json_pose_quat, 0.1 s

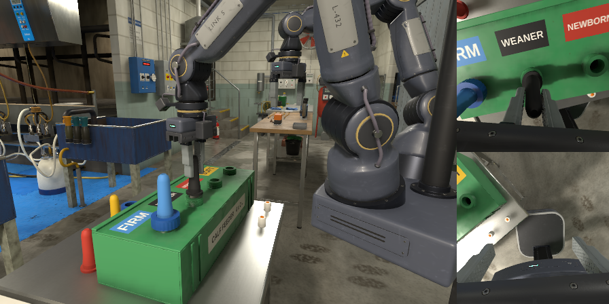R 375 46 330, 0 0 -100, 0 -100 0, 110. L 306 431 196, 0 -1 -100, 25 -97 1, 22. Base. Camera -215 736 382, 77 -59 -23, -61 -79 0
{"right": {"position": [0.375, 0.046, 0.330], "rotation": [0.001, 1.000, 0.000, -0.001], "gripper": 0.110}, "left": {"position": [0.306, 0.431, 0.196], "rotation": [0.005, 0.992, 0.125, 0.000], "gripper": 0.022}, "base": [0.000, 0.000, 0.000]}

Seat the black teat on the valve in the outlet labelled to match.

{"left": {"position": [0.306, 0.430, 0.190], "rotation": [0.005, 0.992, 0.126, 0.000], "gripper": 0.019}}
